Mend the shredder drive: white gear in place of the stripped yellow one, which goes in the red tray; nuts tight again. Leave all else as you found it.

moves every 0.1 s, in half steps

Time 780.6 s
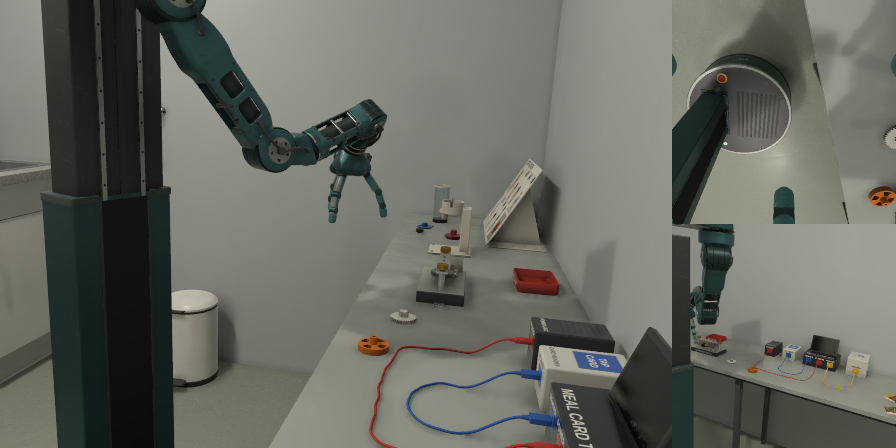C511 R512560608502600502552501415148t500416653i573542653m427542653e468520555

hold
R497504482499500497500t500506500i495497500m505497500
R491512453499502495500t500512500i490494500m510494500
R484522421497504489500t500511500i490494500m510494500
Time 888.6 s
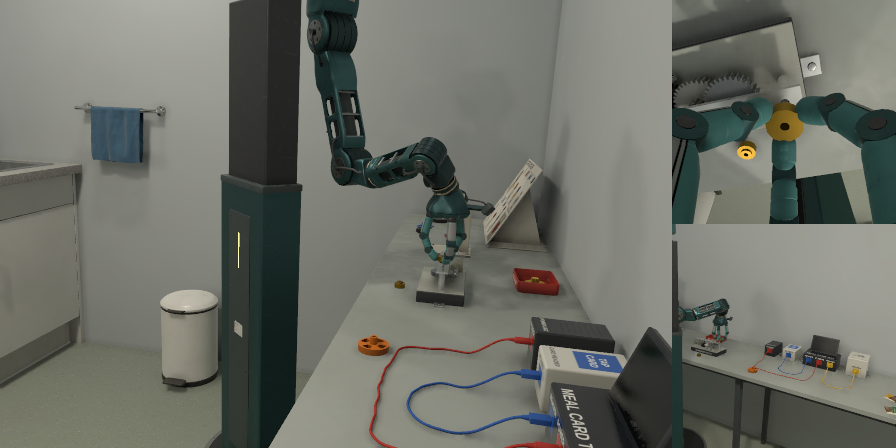C511 R567579581500600500418500443021t500482652i516509653m483510652e513535622

R499506502499500497500
R499512502
R497514501
R498512499
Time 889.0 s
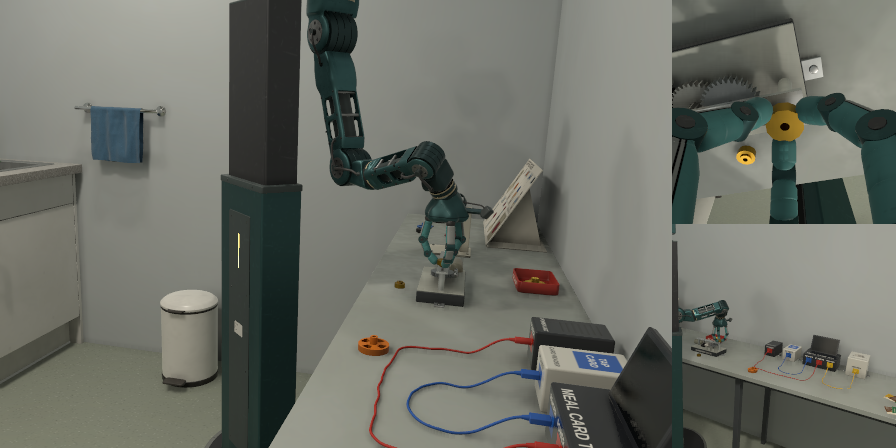C511 R567582581501600500418501443021t500482652i516509653m483510652e513535623

R500506500
R500502500498500499500
hold
hold
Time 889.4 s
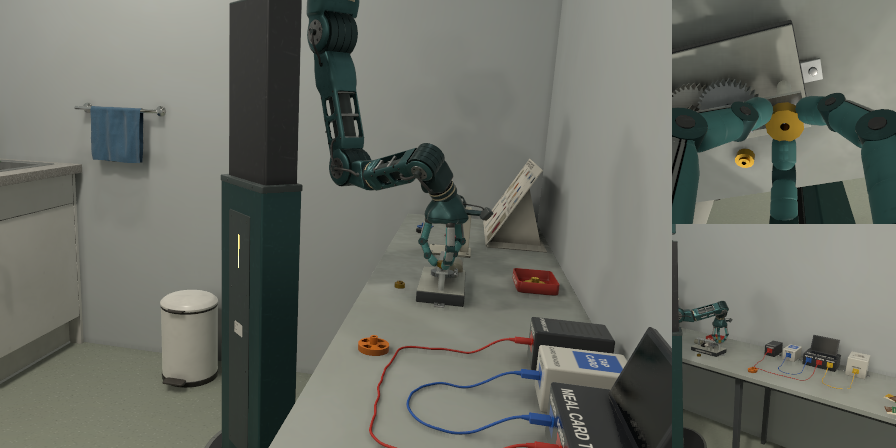C511 R567582581502600499418501443021t500482652i516509653m483510652e512535624

R500502500500502500500t500509496i487492493m512494494
R500504500501510503500t500510495i486491492m513493493
R500504500502544504500i486491492m513493493
R498500499501580503500t500511495i485490491m514492493
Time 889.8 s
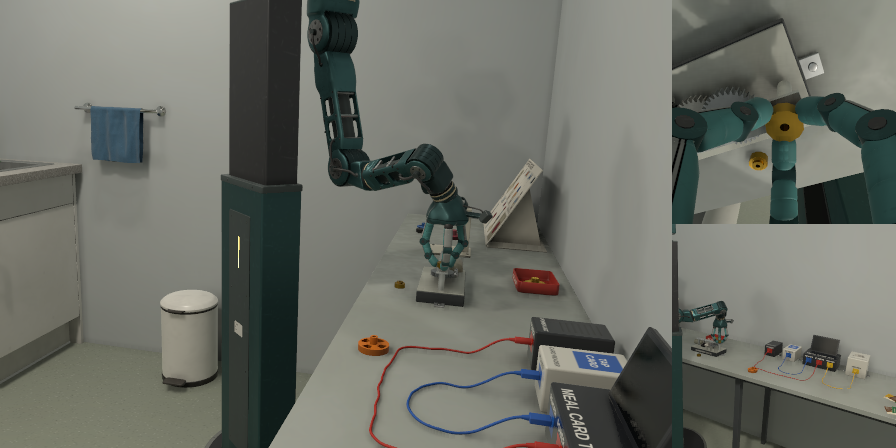C511 R567583581500600500407500464020t500482652i516509652m483510652e511536625

R498500499500598500500
R498500499500602500500t500513494i483489490m516491491
R498500499500602500500t500514493i481488489m518490490
R498500499500594500500t500515493i480488488m519489489
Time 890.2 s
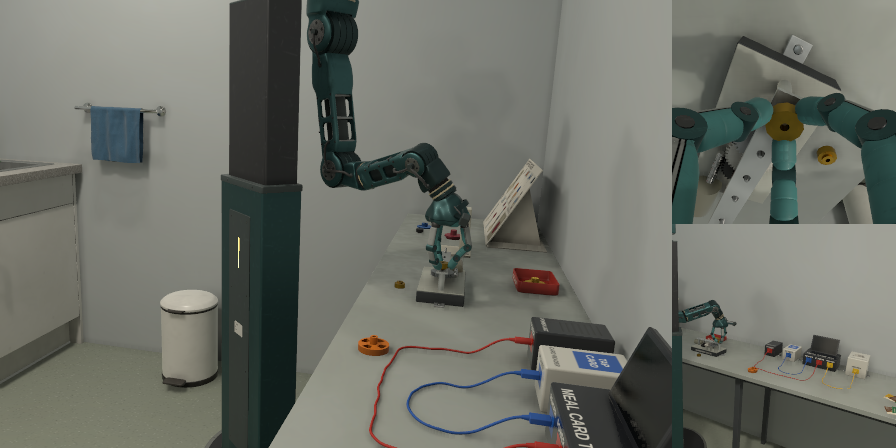C511 R567583581500600501407499538020t500482652i516509652m483510652e507538633

R500498500498558499500i480488488
R500498500498520499500i480488488
Rt500510495i486491492m513493493
Rt500511495i484490491m515492492
Rt500509496i487492493m512493494
R500496500t500503499i495497498m504498498
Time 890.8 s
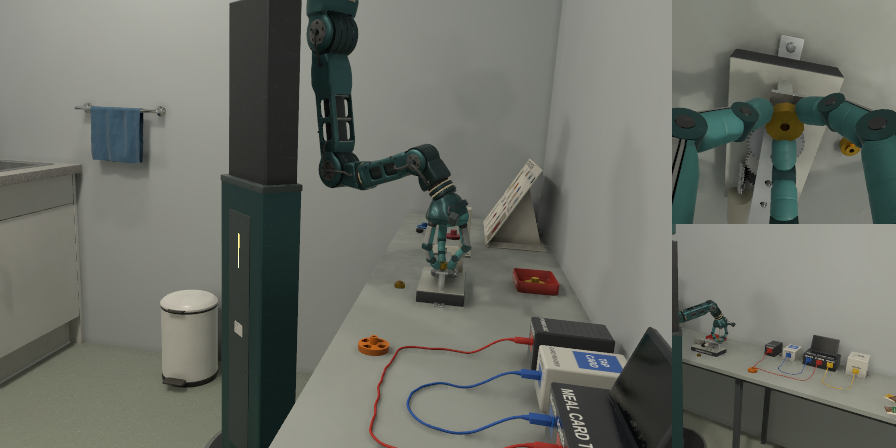C511 R567583581500600500415500553020t500482652i516509652m483510652e506538635

R496494500500498500500t500499500i501500500m499500500
R479492492500486500500
R460494488500476500500t500499499i501501499m499501499
R451498497499476502500t500500499i503502500m499500499
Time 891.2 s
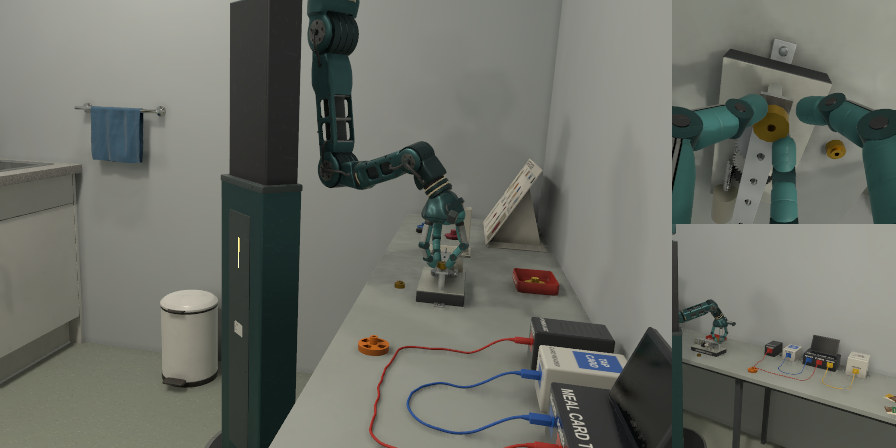C511 R563582579500600500411501545026t500477653i516509652m481511652e504538636

R451500513502480501500t500498498i506504500m496502499
R462502529502484501500m497502500
R482502538502484501500t500499499m498501501
R508502537502484501500t500498500m499501501
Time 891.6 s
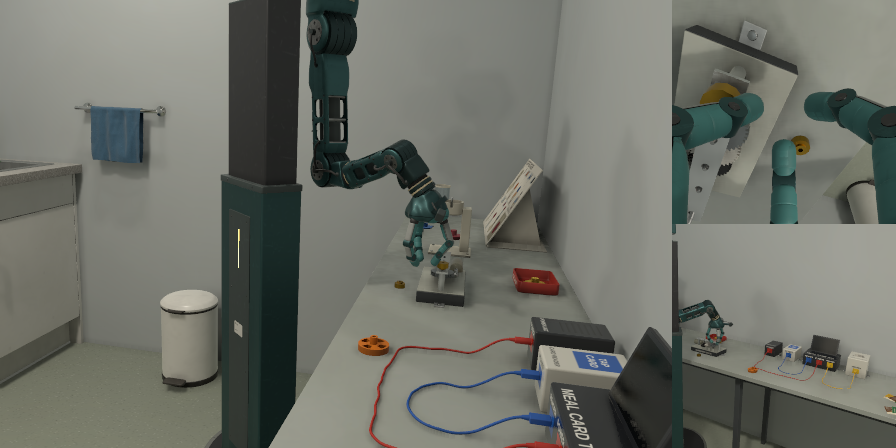C511 R556582583500600500406500533034t500475651i522513652m478513652e500539640

R526500527500484500500t500498501
R539500509500484500500
R548500489500484500500
R541500470500486500500t500494503
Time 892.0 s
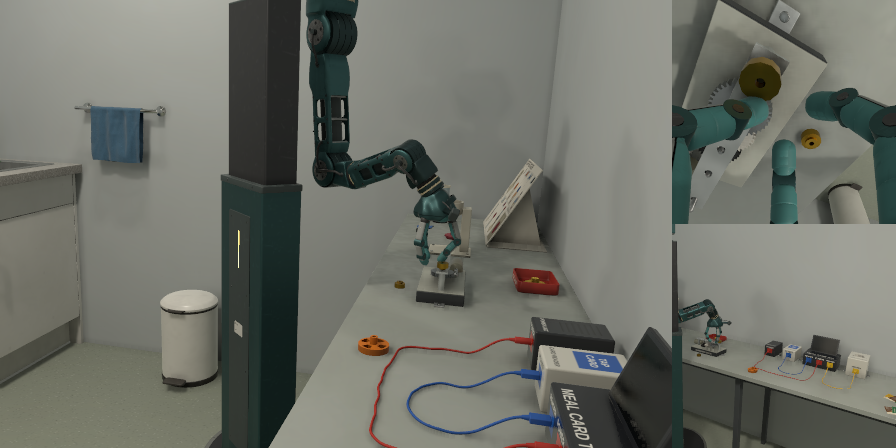C511 R562582586500600500402500521032t500479650i523513652m477513652e502539638

R524500456500486500500t500492503
R499502453500486500500t500494502
R478502462501486498500
R462500482501486498500t500501500
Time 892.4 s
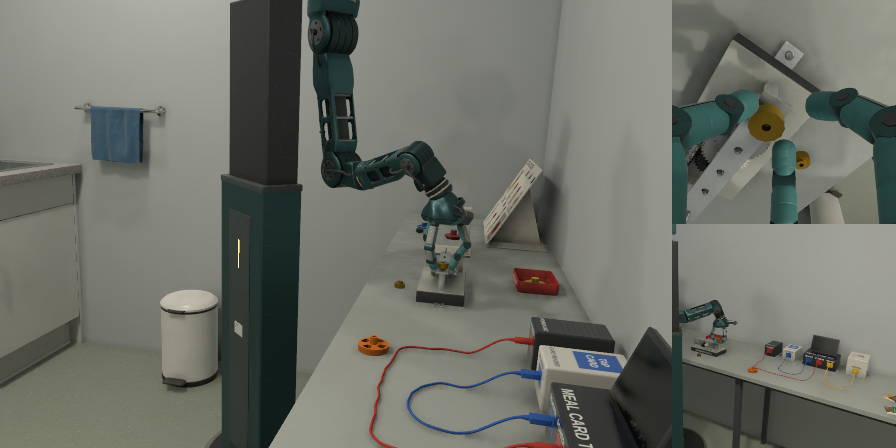C511 R564582578500600500401500511037t500471653i523513652m477513652e507538631

R454498499500484500500t500503499
R460500513499484502500
R471502529502484501500t500506498
R494502543502484501500t500506498
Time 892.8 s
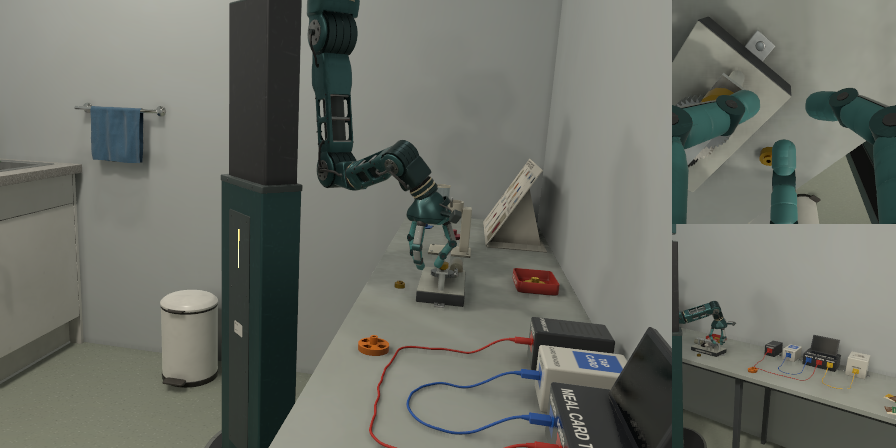C511 R555582578500600500400500500035t500474652i523513652m477513652e503538634

R515500541500484500500
R533500526500484500500
R547500507502484501500t500497502
R547500483502484501500t500494502
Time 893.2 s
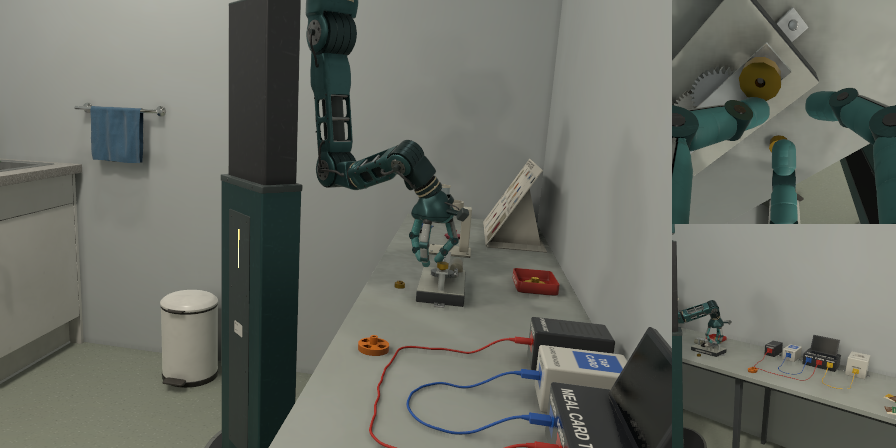C511 R561582585500600500401500488031t500480650i523513652m477513652e505538633

R538500467500486500500t500492503
R516502456498486499500t500492503
R491502456500486500500t500496502
R470500468500486500500t500499500
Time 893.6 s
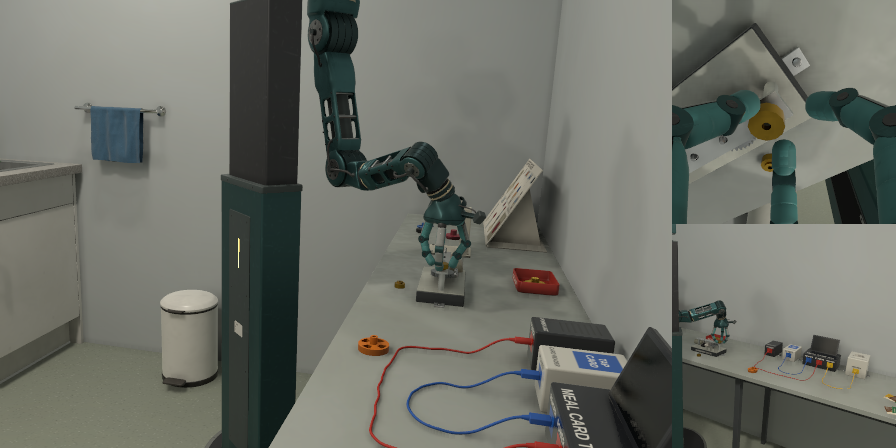C511 R565582577500600500403500476037t500471653i523513652m477513652e510536626

R459498483500486500500t500502499
R458500501500486500500
R464502518500484500500t500506498
R481502537502484501500t500505499
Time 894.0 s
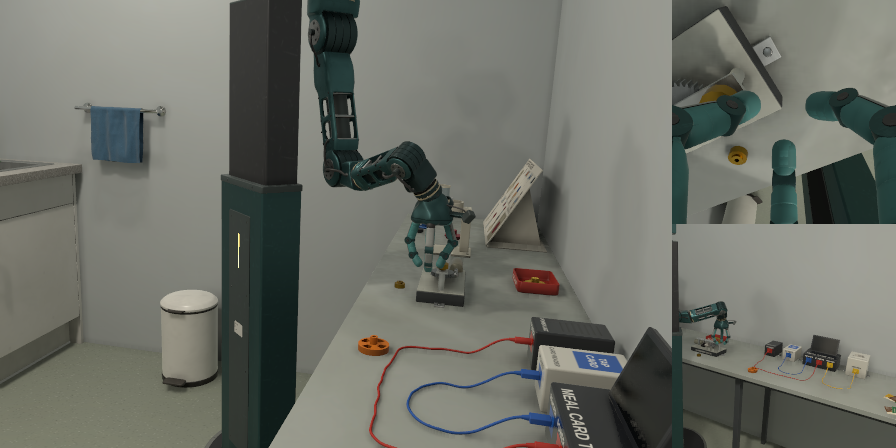C511 R557582575500600499406500466035t500474652i523513652m477513652e507537626

R504500541502484501500
R525500533502484501500
R542500520500484500500t500497501
R547500499500486500500t500496501
